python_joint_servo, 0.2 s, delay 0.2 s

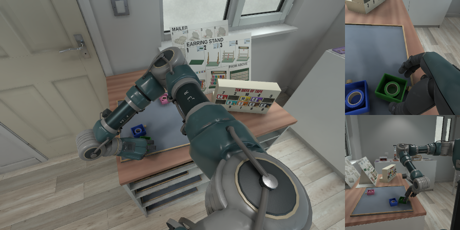R joints 89 36 -120 108 -95 107 51, 415 -239 867, 28 -42 -87, -83 -56 0, 59, tips 15 10 125, 24 84 125, 7 84 125, -10 40 66, -21 39 60. Torso joints 699. Base. Head -50 48. Camera 104 -64 1419, 43 -51 -74, -77 -64 0
arm.servo_j([1.562, 0.627, -2.099, 1.881, -1.663, 1.872, 0.883])
arm.gripper.move(0.059)
arm.move_thumb(0.015, 0.010, 0.125)
arm.move_index(0.024, 0.084, 0.125)
arm.move_middle(0.007, 0.084, 0.125)
arm.move_ring(-0.010, 0.040, 0.066)
arm.move_little(-0.021, 0.039, 0.060)
torso.move(0.699)
base.move(0.000, 0.000, 0.000)
head.move(-0.872, 0.833)

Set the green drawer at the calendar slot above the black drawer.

arm.servo_j([1.541, 0.603, -2.135, 1.849, -1.677, 1.826, 0.885])
arm.gripper.move(0.052)
arm.move_thumb(0.015, 0.015, 0.125)
arm.move_index(0.024, 0.080, 0.125)
arm.move_middle(0.007, 0.079, 0.125)
torso.move(0.701)
